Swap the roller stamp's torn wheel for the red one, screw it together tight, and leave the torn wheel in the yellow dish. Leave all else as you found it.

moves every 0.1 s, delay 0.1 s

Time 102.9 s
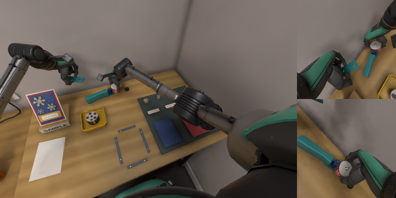C550 R458634381500600500441500581046t515515625i524576625m507576625r490543556l478541551e536578306 L417603362500600500496500400015t517474607i518434608m506456564r490458558l478459552e409574256

hold
hold
hold
R501500497
R503500494t502515498i500493499m499493499
R505500490
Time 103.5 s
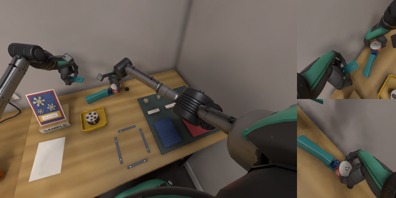C550 R459634381500600500441500581046t515515625i524576625m507576625r490543556l478541551e537579305 L417603362500600500496500400015t517474607i518434608m506456564r490458558l478459552e409574256

R506499487
R506500485
R506500485
R505500488
R503500492
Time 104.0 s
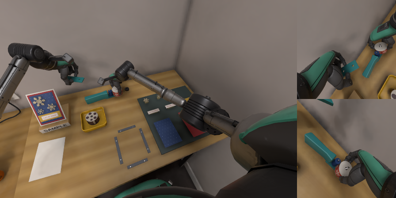C550 R461634374500600500441500581046t516515625i524576625m506576625r490543556l478541551e544584303 L417603362500600500496500400015t517474607i518434608m506456564r490458558l478459552e409574256

R501500496
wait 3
R500499500t500508499i500496500m500496499 L500499500
Rt499500500i500499500m500499500 L500498500
Rt500499500i500501500m500501500 L500499500
R500498500t500499500i500502500m500502500
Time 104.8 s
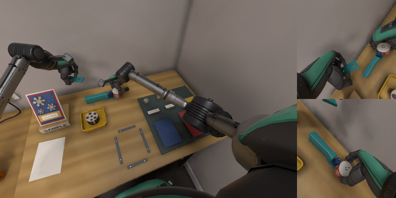C550 R462634373500600500441500581048t516513625i524577626m506577625r490543556l478541551e545584303 L417603362500600500496500400015t517474607i518434608m506456564r490458558l478459552e409574256

Rt500499500i500503500m500503500
Rt500498500i500503500m500503500
R500496500t500493500i500508500m500508500r500499504l500500502
R501491500t500494500l500499503 L501501500
R503479500i499505500r500498507l501498506 L504503500500498500500
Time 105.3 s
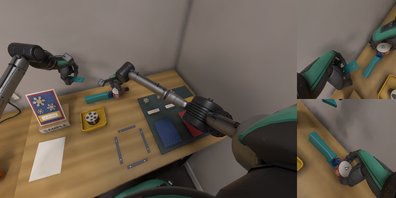C550 R462633373500600500441500581059t516509625i524584626m506583626r490542558l478541552e545584303 L417603362500600500496500400015t517474607i518434608m506456564r490458558l478459552e409574256

R507471501t500499500l500499503 L510506501500495500500
R520473504500499500500r500500504 L519511502500491500500
R535484506500497500500r500500502l500500502 L528518503500487500500
R549495509500496500500r500500502 L533521504500485500500
R555501511500495500500 L535521504500484500500
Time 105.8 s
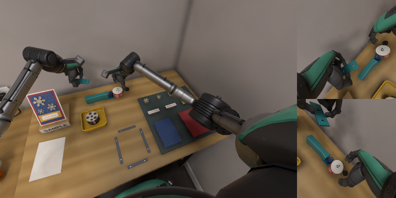C550 R472622374500600500439500580065t516507625i524586626m506586626r490541564l478540557e556583304 L425609363500600500511500401015t517474607i518434608m506456564r490458558l478459552e416578257

R558504511500495500500r500500502l500500502 L533522504500484501500
R555504510500495500500e541494495 L531521503500484501500
R543502508 L525516503500488500500
R530501506500498500500 L518511502501492500500
R515501503r500499500l501499501 L509505501501496500500
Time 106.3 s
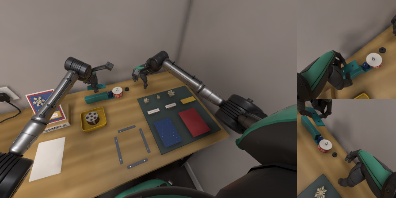C550 R497624379499600501434499575065t516507625i524586626m506586626r490541566l478540559e573581301 L440619365500600500535500406015t517474607i518434608m506456564r490458558l478459552e426581260

L503502500500498500500
hold
hold
hold
L503501501
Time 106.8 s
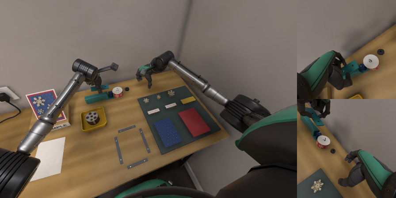C550 R500624380500600501433499575065t516507625i524586626m506586626r490540566l479539560e575581301 L442620365500600500537500407015t517474607i518434608m506456564r490458558l478459552e427581260

L507502503501500498500
L514504505501500497500
L519505508501500496500
L523506509501501495500
L522507509502501495500
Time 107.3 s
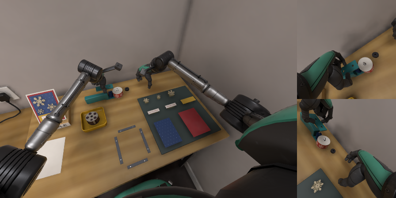C550 R500624380500600501433499575065t516507625i524586626m506586626r490540566l479539560e574581301 L449622368505600501537499407015t517474607i518434608m506456564r490458558l478459552e432581262

L518509507
L512511505501500498500
L506510502e502498502
L502508501e497498501
L499505500e495497501
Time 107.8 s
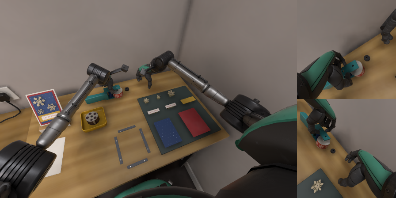C550 R500624380500600501433499575065t516507625i524586626m506586626r490540566l479539560e574581301 L455627370509600503537499407015t517474607i518434608m506456564r490458558l478459552e435580264

L499504500500500499500e496497501
hold
L499501499
L500501499
L500501499
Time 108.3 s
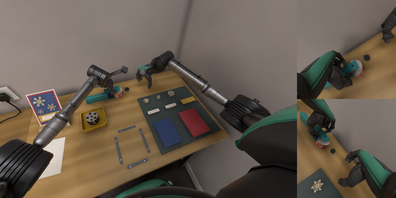C550 R500624380500600501433499575065t516507625i524586626m506586626r490540566l479539560e574581301 L455628370510599503537499407015t517474607i518434608m506456564r490458558l478459552e433579264

L501501499
L501501500
hold
L500500501
hold
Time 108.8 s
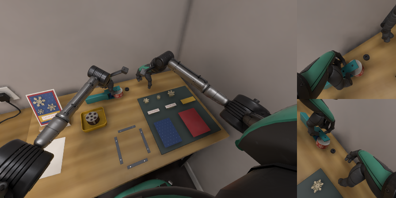C550 R500624380500600501433499575065t516507625i524586626m506586626r490540566l479539560e574581301 L455629370510599503537499407015t517474607i518434608m506456564r490458558l478459552e434579264

L500501500
hold
L500500499
hold
hold
hold
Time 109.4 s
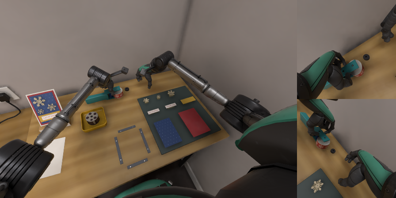C550 R500624380500600501433499575065t516507625i524586626m506586626r490540566l479539560e574581301 L455629370510599503537499407015t517474607i518434608m506456564r490458558l478459552e434580264

L500500500
L500501500
L500502500
L500504500
L500506500
L500506499
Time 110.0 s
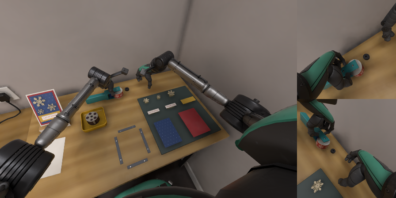C550 R500624380500600501433499575065t516507625i524586626m506586626r490540566l479539560e574581301 L455631371510599503537499407015t517474607i518434608m506456564r490458558l478459552e434580264

L500505499
L500504499
L500500500
hold
hold
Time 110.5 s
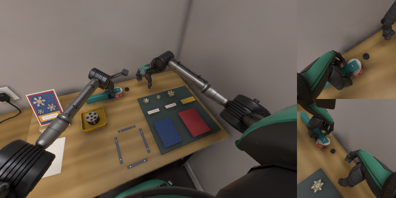C550 R500624380500600501433499575065t516507625i524586626m506586626r490540566l479539560e574581301 L455631371510599503537499407015t517474607i518434608m506456564r490458558l478459552e434580264

hold
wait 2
Rt499501500i500499500m500498500 L500499500t500498499i501505498
Rt499507500i500493500m500492500 L500498499t500499500i500502500
Rt500511500i500489500m500488500 Lt500501500i500499500
Rt500511500i500489500m500489500
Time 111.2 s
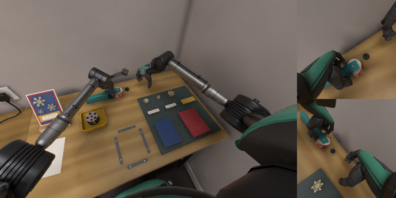C550 R500624380500600501433499575053t515512625i524580626m506579626r490540566l479539560e574581301 L455631370510599503537499407015t517474607i518434608m506456564r490458558l478459552e434580264

Rt500508500i500495500m500495500 L500500500t500503500i500497500
Rt500503500i500496500m500498500 L500499500t499506500i499493500m500501503r500500502l500500502
Rt500499500i500498500m500499500 L500497500t499507500i499491500m500500506r500500503l500500503
Rt500504499i500496499m500497499r500500499l500500499 L500492500m500500506r500500504l500500503
Rt500502500i500499500m500499500r500501500l500501500 L500483500m500500506r499500504l501502505
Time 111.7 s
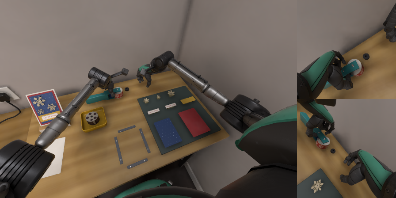C550 R500624380500600501433499575039t515519625i523573625m506573625r490540566l479539560e574581301 L455630370510599503537499407026t516482607i517425608m506456569r490458560l478459555e434580264

L499475500501502500500i499499500m500500505r500502504l501502503
R497499500i500501500m500501500 L496476498503505501500r500502504l501501503
R491499501 L492482496505510501500m500500502
R477500502l500499500 L489489494506514502500l500500501
R464500504r500499500 L486493494508516502500
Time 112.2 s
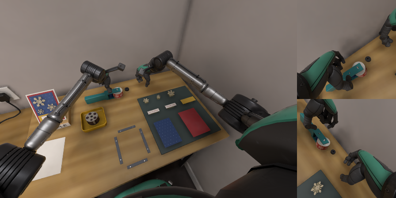C550 R496624380500600501433499575037t515521625i523573625m506573625r490541566l479539560e571581303 L452620369508599508525505403027t516482607i516424608m506456574r490460566l479460559e427581261

R453500505 L485496493508517502500
R450499506 L485496493509518501500l500500501
R459499504 L486495493509518501500
R472499503500500500500 L486495493509518502500
R487500501 L486496493508518502500
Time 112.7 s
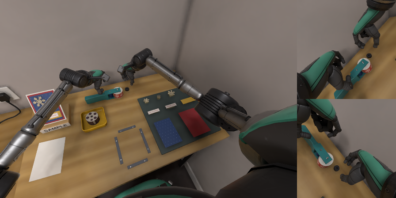C550 R476624383500600500433500574037t515521625i524573625m506573625r490540566l479539560e553579307 L445618366509598520494521402027t516482607i516424608m506456574r490460566l479461560e416583252

R495500501500500500500 L486496493508518502500
L485496493508518502500
R500499500 L486496493508517502500
L489496495507514501500
L492497497505509500500e490494495
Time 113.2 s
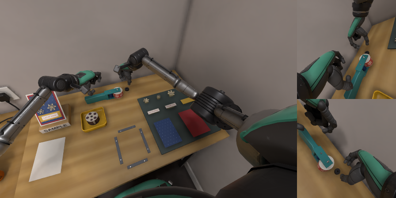C550 R474624383500600500433500574037t515521625i524573625m506573625r490540566l479539560e551579307 L439616364513594530465533412027t516482607i516424608m506456574r490460566l479461560e407581246

L496498498502505500500
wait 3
L500500500
Lt501501501i500499502m500500501
Lt502505508i500493510m499499512
Lt502514515i502482516m498491532
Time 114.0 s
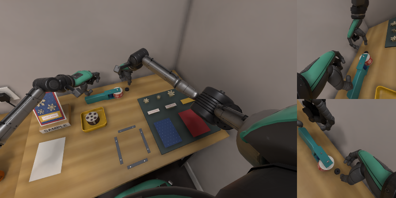C550 R474624383500600500433500574037t515521625i524573625m506573625r490540566l479539560e551579307 L437616363514594531462534414028t516483607i516423609m506456575r490460566l479461560e405580246

Lt499524515i505475514m499462547
Lt499524508i507480506m501441537
Lt499515502i506493501m502453519
Lt499506499i504497499m502472502
Lt499503500m500488500
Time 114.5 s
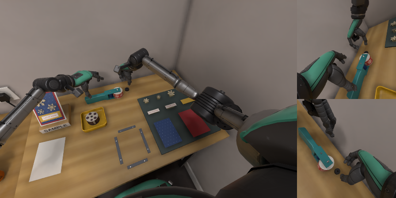C550 R474624383500600500433500574037t515521625i524573625m506573625r490540566l479539560e551579307 L437615363514594531462534414095t516511623i523398626m506402626r490460566l479461560e405580246

Lm500493500
Li500497499
hold
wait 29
R500506500 L500500500t499494502i500502501m500502500
R500514500 L500501499t499489502i500505501m500505500
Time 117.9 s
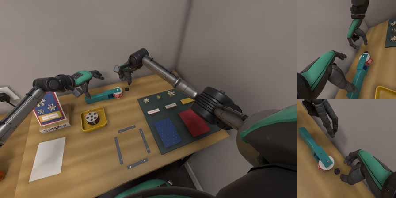C550 R474624383500600500433500574037t515521625i524573625m506573625r490540566l479539560e551579307 L437615363514594531462534414096t516512623i524395625m506394626r490460566l479461560e405580246

R500524499 L500503499
R499528499 L500504499t500494500i500505500m500504500
R499527499 L500504499t500497500i500504500m500504500
R500520500 L500504499501501500500t500497500i500504500m500504500
R500513500 L500504499t500495500i500504500m500504500
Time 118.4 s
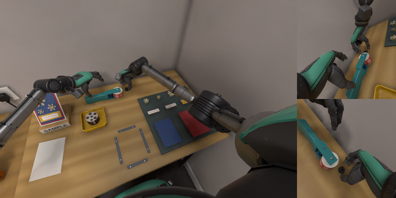C550 R474636383500600500433500574037t515521625i524573625m506573625r490540566l479539560e549582305 L437617363514594531462534414084t515501624i523403626m506400626r490460566l479461560e405581245

R500507500 L500504499i500504500m500504500
R500503500 L500503499t500496500i500504500m500505500
Lt500496500i500504500m500505500
R500500499 Lt500496500i500504500m500505500
L500500500t500496500i500504500m500505500
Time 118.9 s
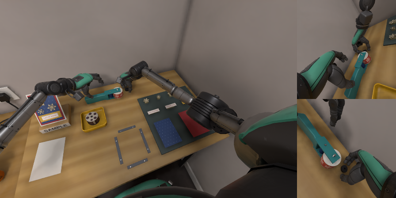C550 R474639383500600500433500574037t515521625i524573625m506573625r490540566l479539560e548582305 L437619363514594532461535415071t515495625i523409626m506407626r490460566l479461560e405581245

Lt500496500i500504500m500505500
Lt500496500i500504500m500505500
Lt500496500i500504500m500505500
Lt500496500i500504500m500505500
Lt500496500i500504500m500505500
Li500504500m500505500
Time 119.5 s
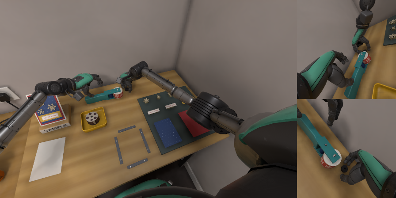C550 R474639383500600500433500574037t515521625i524573625m506573625r490540566l479539560e548582305 L437619363514594532461535415054t515487624i523418626m506418626r490460566l479461560e405581245

Lt500497500i500505500m500505500
Lt500497500i500505500m500505500
Lt500496500i500505500m500505500
Lt500496500i500505500m500505500
Lt500496500i500505500m500505500
Lt500496500i500506500m500505500
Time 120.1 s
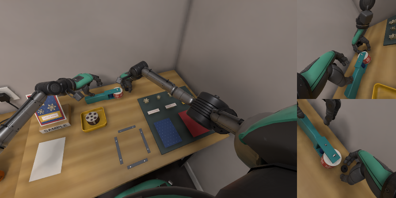C550 R474639383500600500433500574037t515521625i524573625m506573625r490540566l479539560e548582305 L437619363514594532461535415041t515482625i523425626m506426626r490460566l479461560e405581245

Rt500503499i500499500m500499500 Lt500496500i500506500m500506500
Rt500506499i500496500m500495500 Lt500496500i500506500m500506500
Rt500506500 Lt500495500i500506500m500506500
Ri500496500m500495500 Lt500495500i500506500m500506500
Rt500503500i500496500m500495500 Lt500495500i500506500m500506500
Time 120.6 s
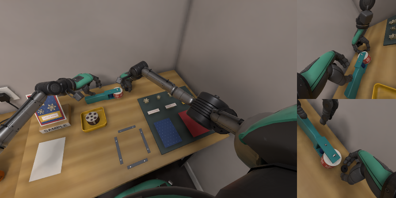C550 R474639383500600500433500574028t515526624i523569625m506569625r490540566l479539560e548582305 L437619363514594532461535415027t515476625i523434626m506434626r490460566l479461560e405581245

Rt500504500i500496500m500495500 Lt500495500i500506500m500506500
Rt500504500i500496500m500495500 Lt500495500i500506500m500506500
Rt500504500i500496500m500495500 Lt500495500i500506500m500506500
Rt500499500i500501500m500498500 Lt500495500i500506500m500506500
Rt500506498i500498499m500498499r500500499l500501499 Lt500495500i500507500m500506500
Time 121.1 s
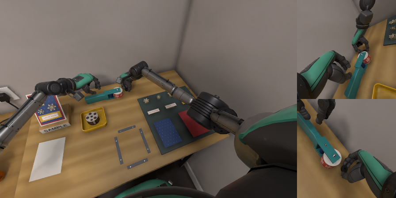C550 R474639383500600500433500574020t515529625i524565625m506563626r490540566l479539560e548582305 L437619363514594532461535415010t515469625i523443626m506444626r490460566l479461560e405581245

R500500500t501513496i499495498m500496497r500500497l501501498 Lt500494500m500505500
Rt501514496l501500497 Lt500494500i500504499m500503499
Rt501511497m500495498r500500497l501500497 Lt500494500
R500496500t501511497i499494499r500500497 Lt500494500
R500491500500499500500r500500497l501500498 Lt500496498i500502499m500502499l500500499
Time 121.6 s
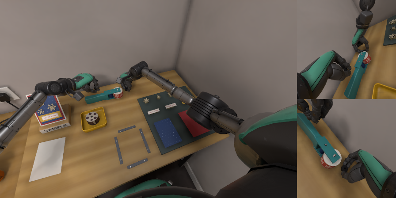C550 R474639383500600500433500574018t515531624i524565625m506563625r490540563l479539557e548582305 L437619363514594532461535415000t515461625i524450625m506449625r490460566l479461560e405581245

R500480500500495500500t501512497m500494498r500500497l500500498 Lt501491496i499505498m500505498r500500498l500500498
R500470500500491500500r500500497l500500498 Lt501489495i498506497m500506497r500500497l501500497
R499464499500486500500l500500498 Lt500497499i499502500m500502500r500500497
R498466498500482500500i499493498r500501497l500501498 Lm500501500r500500497l501499497
R493476496500480500500t501513496l500501498 Lr500500497
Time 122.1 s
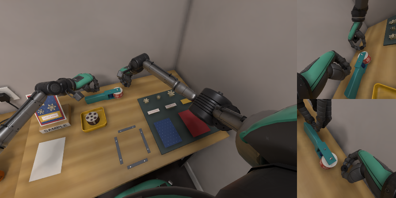C550 R473627383500600500423500564018t515531624i523565625m506563625r491540559l479539553e551578308 L437619363514594532461535415000t515459624i524450626m506451625r490460563l479461557e405581245

R488488495500479500500t501515495i499492497m500493497 Lr500499498
R485497493500479500500r499501499l500501499 L500504500l500500499
R484500492500480500500 L500510500
R485501492500480500500i499492498r499501499l500501499 L500518500
R485500493500480500500 L500523500
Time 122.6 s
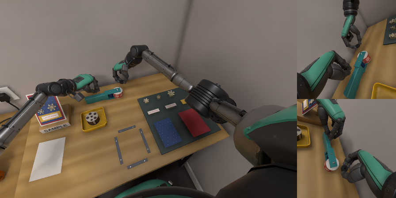C550 R467622380500600500405500533017t515531624i524564625m507562625r490541557l478541551e543573311 L437622363514594532461535415000t515459624i523450626m506451625r490459561l479460555e407582245

R487500494500484500500 L500524499
R490499495500488500500r500502499 L500521499
R495500497500493500500 L500520499t500497499i499502499
L501521499t501492497i498506497m499506497
L501521499t501489496i497510496m499509495r500499498l500499499
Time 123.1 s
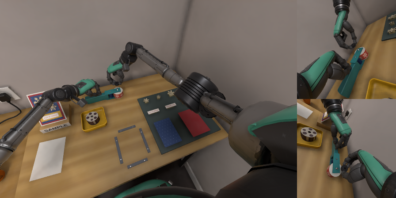C550 R462622378500600500401500511017t515531624i524564625m507562625r490543556l478542551e536569313 L437628364515593534461537415000t516454622i524448626m507449626r490459560l479460555e409584246

Ll500499498
Lr500499497
Ll500499498
hold
Lr499499498l500500498
hold
R499502504t503515495
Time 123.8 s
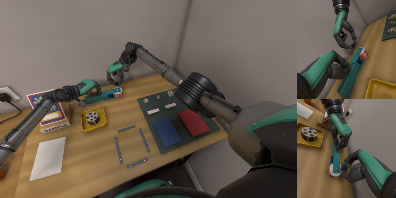C550 R462622378500600500401500511017t515531624i524564625m507562625r490543556l478542551e536569313 L437628364515593535461538416000t516451621i524447626m506449624r490457556l478458551e409584246

R499503505
R498503505
hold
hold
hold
